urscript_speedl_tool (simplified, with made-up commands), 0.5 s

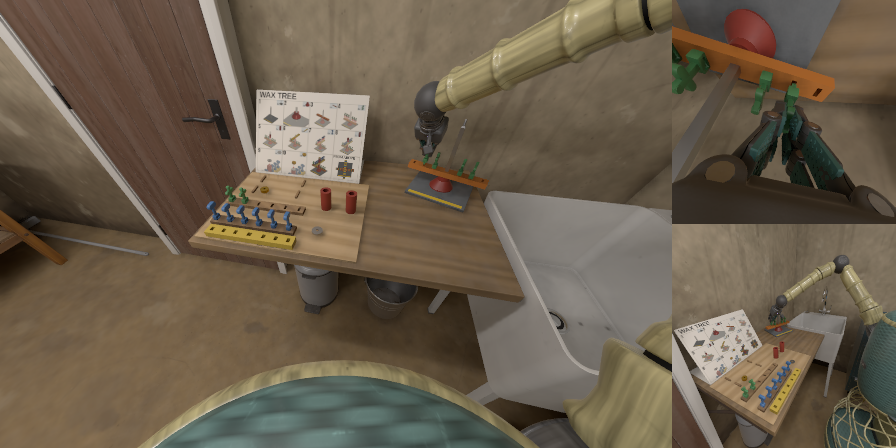R 321 340 735, 35 76 54, -83 -1 56, 7. Base. Camera 478, 0 69 72, 100 0 0

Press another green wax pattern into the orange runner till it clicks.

speedl(in_tool([0.022, -0.001, 0.028, 0.00, 0.00, 0.00]), a=5)
rq_move(254)
set_base([0.000, 0.000, 0.000])
